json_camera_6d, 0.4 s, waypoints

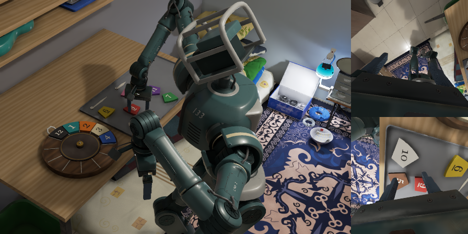R -162 -31 2082, -7 75 66, -99 -12 4, 64. L -90 175 1356, -6 75 65, -21 -65 73, 110. Base. Camera 1412, 6 -75 -65
{"right": {"position": [-0.162, -0.031, 2.082], "rotation": [-0.107, 0.650, -0.753, -0.992, -0.120, 0.038], "gripper": 0.064}, "left": {"position": [-0.090, 0.175, 1.356], "rotation": [-0.975, 0.095, -0.200, -0.213, -0.650, 0.729], "gripper": 0.110}, "base": [0.000, 0.000, 0.000]}

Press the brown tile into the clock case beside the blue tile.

{"right": {"position": [-0.121, -0.029, 2.107], "rotation": [-0.042, 0.653, -0.757, -0.997, -0.071, -0.006], "gripper": 0.064}, "left": {"position": [-0.090, 0.175, 1.356], "rotation": [-0.975, 0.095, -0.200, -0.213, -0.650, 0.729], "gripper": 0.110}, "base": [0.000, 0.000, 0.000]}
